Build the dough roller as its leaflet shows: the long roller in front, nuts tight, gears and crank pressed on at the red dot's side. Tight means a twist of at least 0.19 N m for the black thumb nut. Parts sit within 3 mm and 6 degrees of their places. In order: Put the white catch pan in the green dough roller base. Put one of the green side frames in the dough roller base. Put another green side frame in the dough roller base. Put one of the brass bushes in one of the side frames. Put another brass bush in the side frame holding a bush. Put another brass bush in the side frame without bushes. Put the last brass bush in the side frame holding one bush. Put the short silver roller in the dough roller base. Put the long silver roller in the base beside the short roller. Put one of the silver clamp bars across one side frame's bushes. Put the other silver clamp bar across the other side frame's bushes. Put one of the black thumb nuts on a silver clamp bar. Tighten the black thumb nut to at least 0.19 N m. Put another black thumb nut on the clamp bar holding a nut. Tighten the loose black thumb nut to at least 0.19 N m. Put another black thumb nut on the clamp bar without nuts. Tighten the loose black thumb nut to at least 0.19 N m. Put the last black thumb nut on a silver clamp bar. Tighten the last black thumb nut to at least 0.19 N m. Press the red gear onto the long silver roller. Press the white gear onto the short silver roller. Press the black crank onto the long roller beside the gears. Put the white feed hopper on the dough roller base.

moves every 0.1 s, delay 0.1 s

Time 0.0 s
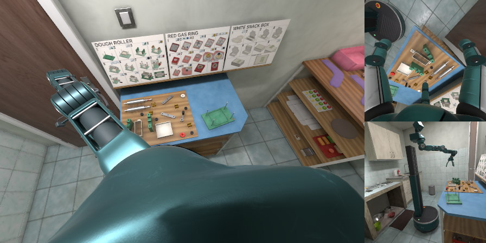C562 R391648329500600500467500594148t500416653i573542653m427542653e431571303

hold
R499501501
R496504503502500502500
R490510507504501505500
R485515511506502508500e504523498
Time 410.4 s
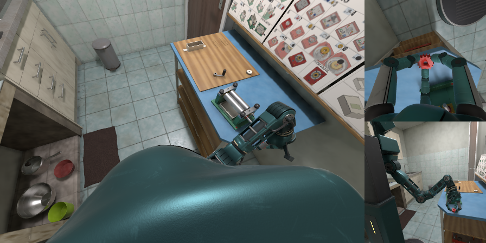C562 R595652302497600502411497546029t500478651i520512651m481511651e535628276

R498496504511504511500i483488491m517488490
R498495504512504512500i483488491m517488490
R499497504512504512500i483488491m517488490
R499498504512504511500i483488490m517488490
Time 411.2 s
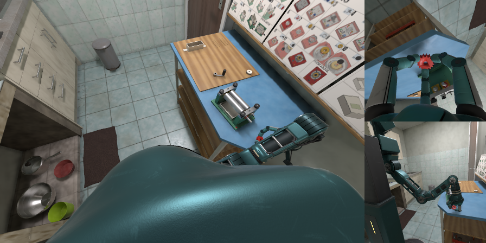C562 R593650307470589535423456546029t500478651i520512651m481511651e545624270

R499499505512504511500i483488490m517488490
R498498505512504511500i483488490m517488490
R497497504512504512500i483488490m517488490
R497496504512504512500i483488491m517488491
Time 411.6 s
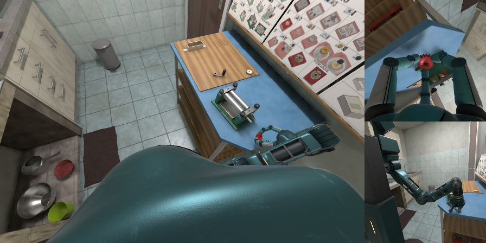C562 R593649309459575552434437540029t500478651i520512651m481511651e548622266

R497496504511504512500i483488491m517488491
R497496504510504512500i483488490m517488490
R495496504510504512500i483488490m517488490
R495495504510505512500i483488490m517488490
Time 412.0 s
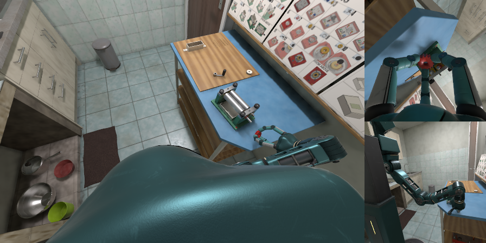C562 R591647312451558565448421532029t500478651i520512651m480511651e550621263

R495495504511505512500i484488491m517488490
R496495504511505513500i484488491m517488490
R496497504511504512500i484488491m517488491
R496497504511504512500i483488491m517488491
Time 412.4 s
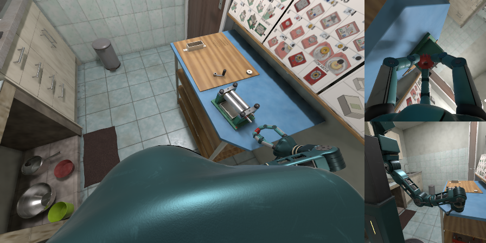C562 R589644314447538576465409522029t500478651i520512651m481511651e551622259

R496498505511504512500i483488490m517488490
R497498505512504511500i484488491m517488490
R497498505512504511500i484488491m517488490
R496498506511505511500i484488491m517488490
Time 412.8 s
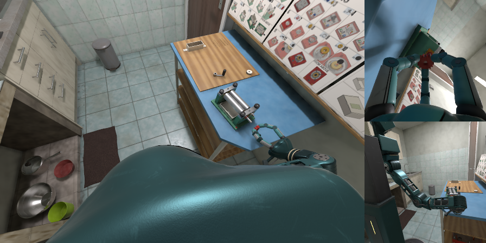C562 R588643316447517583482402508029t500478651i520512651m480511651e551623257

R495498508508503509500i484488491m517488491
R493499511i484488491m517488491
R495499509502500501500i484488491m517488491
R497500504i484488491m517488490
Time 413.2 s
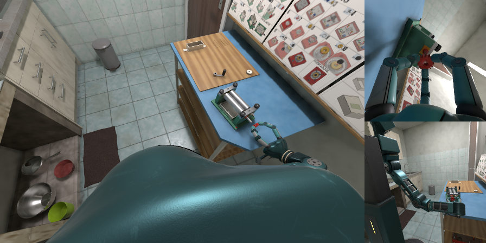C562 R586642319449500586494400497029t500478651i520512651m480511651e549624257

Ri484488491m517488490
Ri484488491m517488490
Ri484488491m517488491
Ri484488491m517488491
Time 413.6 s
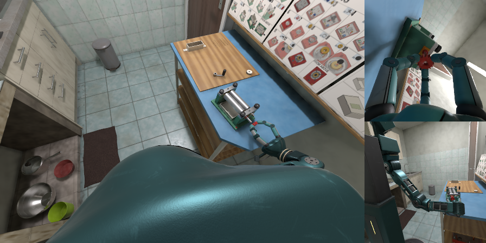C562 R585641320450500586494400496029t500478651i520512651m481511651e548625257

Ri484488491m517488491
Ri484488491m517488490
Ri484488491m517488490
Ri484488491m517488490
Ri484488491m517488491
R499500501499501500500i484488491m516488491
R498501503i484488491m516488491
R497501503i484488491m517488491
R498500503i484488491m517488491
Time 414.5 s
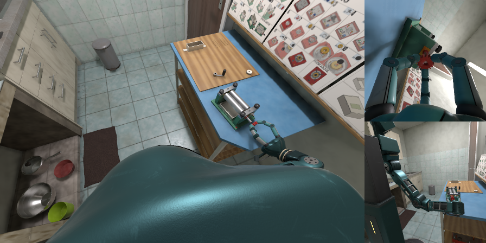C562 R585642321450500587494400497029t500478651i520512651m480511651e548625257

R498500503i484488491m516488491
R498500504i484488491m517487490
R498500504i484488491m517487490
R499499503i484488491m516487491
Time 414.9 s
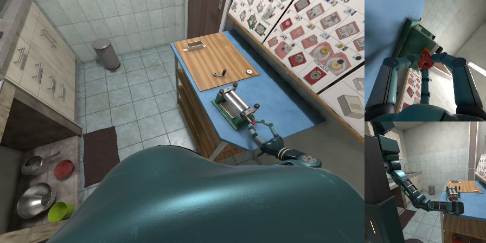C562 R584642322450500587494400497029t500478651i520512651m480511651e547626258

R499500502i484488491m516487491
Ri484488491m516487491
Ri484488491m516487490
Ri484488491m516487490
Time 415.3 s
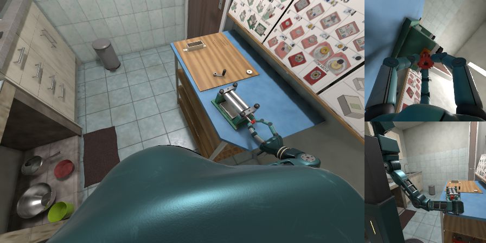C562 R584642323450500587494400497029t500478651i520512651m480511651e547626258

Ri484488491m516487491
R498500503i484488491m516487491
R496500506i484488491m516487491
R494500510i484488491m516487491
R493500513i484488491m516487491
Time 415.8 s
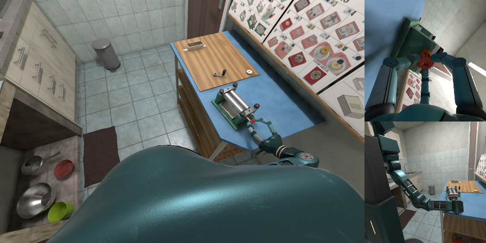C562 R583642325450500587494400497029t500478651i520512651m481511651e546626258

R493500513i484488491m516487491
R494500509i484488491m516487491
R496500506i484488491m516487491
R497500505i484488491m516487491
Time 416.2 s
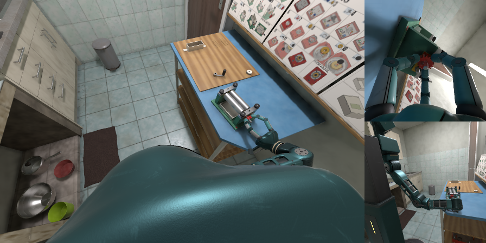C562 R580642329450500587494400497029t500478651i520512651m480511651e545627260

R498500504i484488491m516487491
Ri484488491m516487491
R499501501i484488491m516487491
R500501499i484487491m516487491
R501501498i484487491m516487491
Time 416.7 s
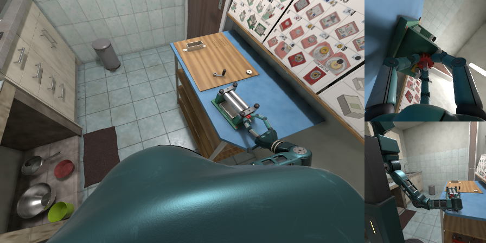C561 R580642330450500587494400497029t500478651i520512651m480511651e544627261

R502500496i484488490m517487490
Ri484487490m517487490
Ri484487490m517487490
Ri484487490m516487490
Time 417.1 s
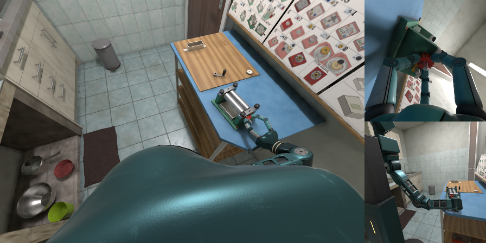C562 R580642329450500587494400497029t500478651i520512651m480511651e544627260

R501501499i484487490m516487490
Ri484487490m516487490
Rt500512495i485489492m515488492
Rt500505498i493495497m507495497
Rt500499500i500500501m500500501
Rt500499500i501500500m499500500
Rt500498500i501501500m499501500
Rm499501499
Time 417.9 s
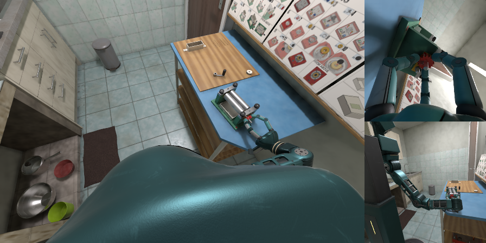C562 R580642329450500587494400497032t500477652i522513652m479512652e545627260

Ri500500499
Rt500499500i500500499
hold
R502499496i500500499
R505499491
R510497485500499499500t500498500i502501500m498501500
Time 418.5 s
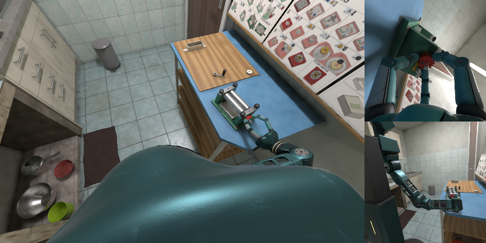C562 R581642328450500587494400497035t500475652i523513651m478513651e545627260

R513493481499498498500t500496500i502501501m497502500
R511485487498497496500i502501501
R507477498498496494500t500497501i502501501m498501501
R504473507497495493500
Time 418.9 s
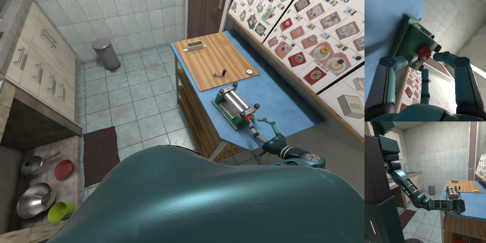C562 R585639322448503586491400498040t500472652i525514652m475514651e549624258

R504472510497493492500
R505476511496492490500m499500500
R506482512496491489500
R506486512496491488500
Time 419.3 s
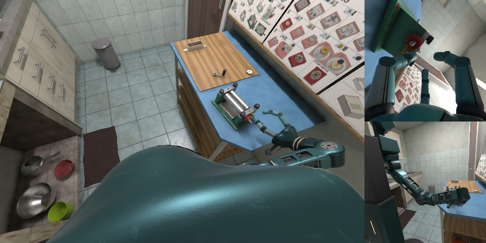C562 R587628326441515579478403502043t500470653i526515652m474515652e556616264

R506487513496491488500
R505487513495492488500
R505487513495492489500
R505488512495492489500
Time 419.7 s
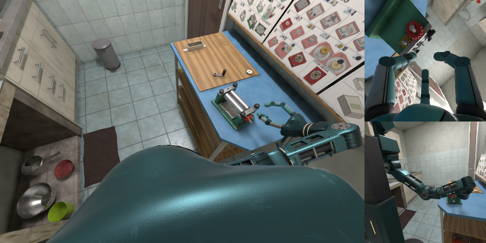C562 R589623330436528571463407504044t500470653i526515652m474515652e560609269

R506488512496491488500
R505489511496492489500
R504491509497494492500
R502494506498497495500
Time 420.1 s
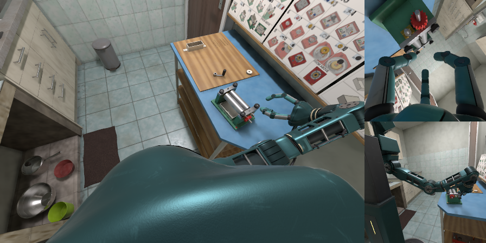C562 R591619334433543561449414504044t500470653i526515652m474515652e563600275

hold
hold
hold
B501500500
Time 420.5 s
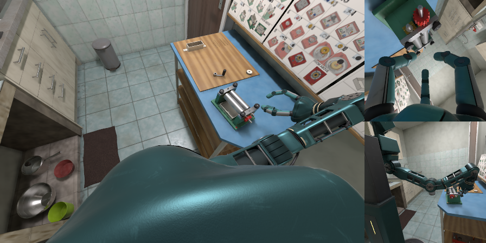C562 R592618336434547558445417504044t500470653i526515652m474515652e564598277

B505500500
B512500500
B521500500
B530500500
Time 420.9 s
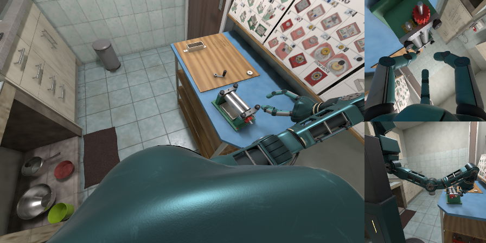C561 R592618336434547559445417504044t500470653i526515652m474515652e564598277

B537500501
B544500501
B551500501
B557500501
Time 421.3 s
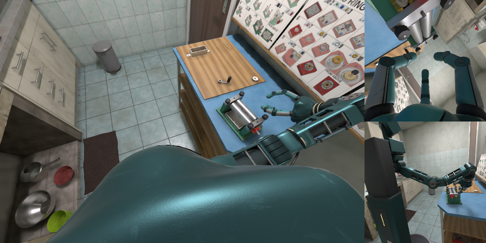C561 R592618336434547558445417504044t500470653i526515652m474515652e564598275

B562500501
B567500501
B570500501
B572500501
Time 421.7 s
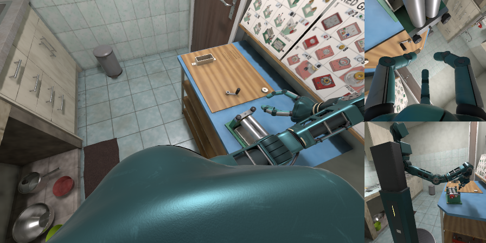C562 R592618336434547558445417504044t500470653i526515652m474515652e565598274

B574500501
B576500501
B576500501
B575500501
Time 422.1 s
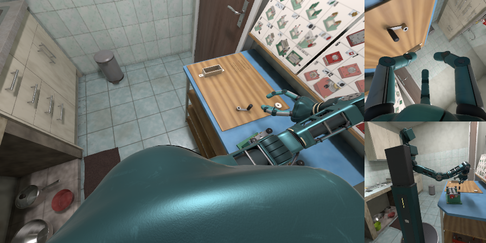C562 R592618336434547558445417504044t500470653i526515652m474515652e565598274

B572500501
B569500501
B566500501
B561500501
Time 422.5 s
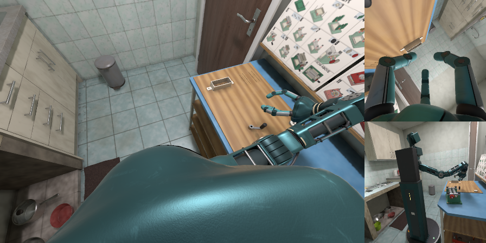C562 R592618336434547558445417504044t500470653i526515652m474515652e565598274

B556500501
B550500501
B543500501
B535500500
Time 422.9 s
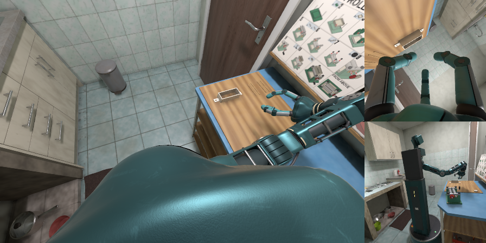C562 R592618336434547558445417504044t500470653i526515652m474515652e565598275

B528500500
B520500500
B512500500
B504500498
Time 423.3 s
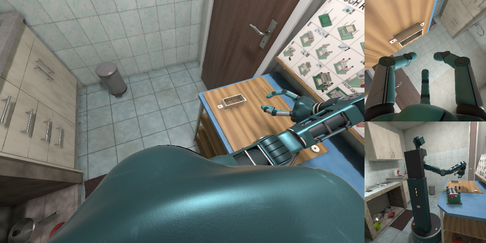C562 R592618336434547558445417504044t500470653i526515652m474515652e564598276

B500500489
B499500474
R501500498 B500500458
B500500445
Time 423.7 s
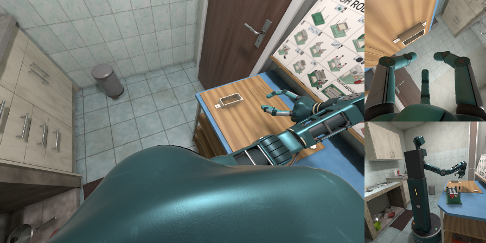C561 R592618336434547558445417504044t500470653i526515652m474515652e563598279

B500500435
B500500427
R501499498 B500500423
B500500422
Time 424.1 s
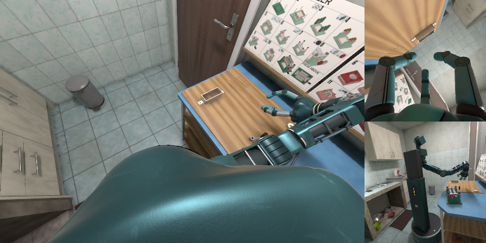C562 R592618335434547558445417504044t500470653i526515652m474515652e562598279

B500500426
B500500432
R499500501 B500500442
B500500455
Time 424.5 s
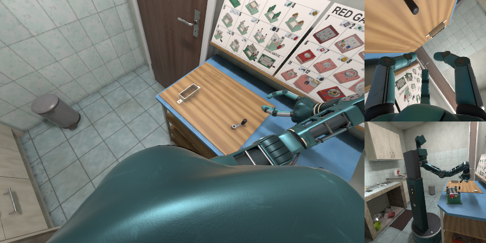C562 R592618335434547558445417504044t500470653i526515652m474515652e563598278

B500500469
R499500501 B500500484
R498500502
hold
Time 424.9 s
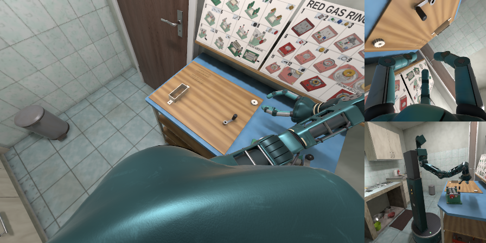C562 R592618336434547558445417504044t500470653i526515652m474515652e564598277

hold
hold
hold
R500501500
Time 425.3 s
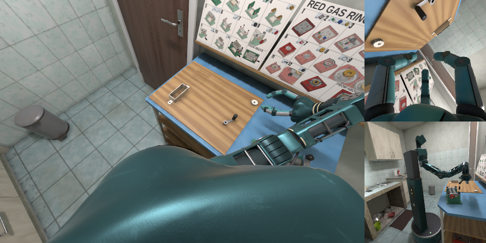C562 R592618336434547558445417504044t500470653i526515652m474515652e564598277

R500506500e500506500
R500515500e500515500
R500523500e500523500
R500526500e499525500
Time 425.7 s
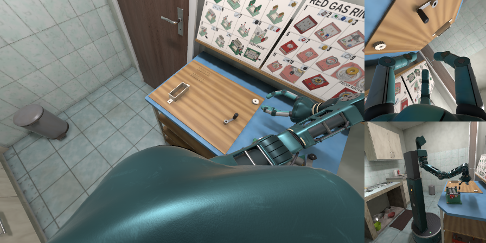C562 R592618336434547558445417504044t500470653i526515652m474515652e564597277

R500527500e499525500
R500524500e500523500
R499516500e501520500
R499507500e501511501
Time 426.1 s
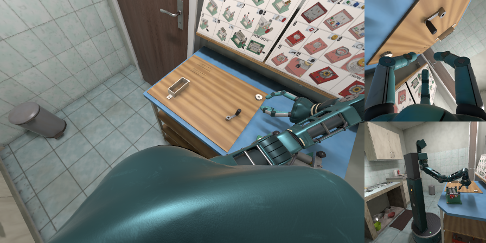C562 R592619336434547558445417504044t500470653i526515652m474515652e563598277

R500501500
hold
hold
hold
R501501503499498497500
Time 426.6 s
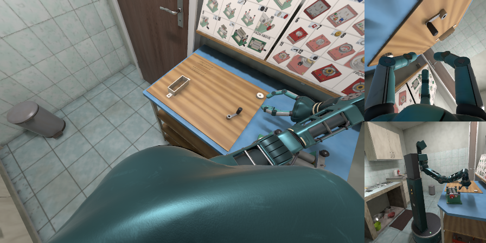C562 R592618336434547558445417504044t500470653i526515652m474515652e564598277

R502502507498496494500
R503503511497493490500
R504504513496491488500
R505504515496490486500
